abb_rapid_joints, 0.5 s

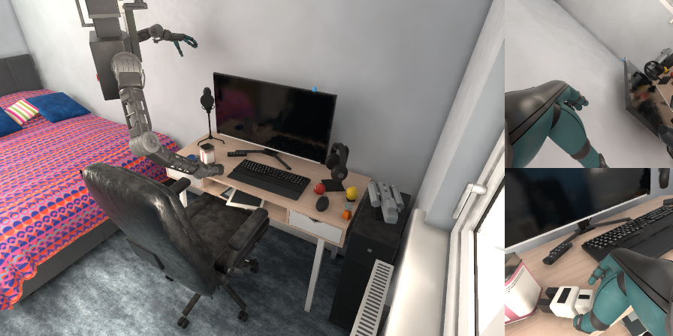R joints -6 39 -35 74 -32 17 119, 402 -226 34, 8 75 -66, 99 -11 0, 37, tips 15 11 124, 15 82 125, 6 44 74, -10 40 66. L joints -60 70 76 139 90 -38 -10, 440 320 605, 54 -13 -83, -64 57 -51, 96, tips 15 12 123, 21 -106 124, 4 -106 125, -13 -107 122. Torso joints 597. Base. Camera -10 -1678 1023, 35 76 -55, 91 -41 1
T_ROB_R: MoveAbsJ [-6.3,38.9,-35.1,74.3,-32.0,17.1,118.9], vmax, fine, tool0;
T_ROB_R: g_MoveTo 36.8;
T_ROB_R: Set_thumb [15.0,11.0,124.2];
T_ROB_R: Set_index [15.4,81.9,125.1];
T_ROB_R: Set_middle [6.0,43.7,73.8];
T_ROB_R: Set_ring [-9.9,40.1,65.9];
T_ROB_L: MoveAbsJ [-59.7,69.9,75.7,139.1,90.4,-37.8,-10.1], vmax, fine, tool0;
T_ROB_L: g_MoveTo 96.0;
T_ROB_L: Set_thumb [15.0,12.0,123.1];
T_ROB_L: Set_index [21.1,-105.7,124.2];
T_ROB_L: Set_middle [4.0,-106.2,125.3];
T_ROB_L: Set_ring [-12.6,-106.9,121.5];
Set_torso [597.5];
Set_base [0.0,0.0,0.0];

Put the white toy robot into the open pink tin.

T_ROB_R: MoveAbsJ [-5.3,34.9,-32.6,67.3,-30.5,24.4,116.1], vmax, fine, tool0;
T_ROB_R: g_MoveTo 37.0;
T_ROB_R: Set_thumb [14.9,11.2,124.2];
T_ROB_R: Set_middle [6.0,43.0,73.2];
T_ROB_R: Set_ring [-9.9,40.1,65.6];
T_ROB_L: Set_thumb [15.0,11.9,123.1];
T_ROB_L: Set_index [21.1,-105.6,124.2];
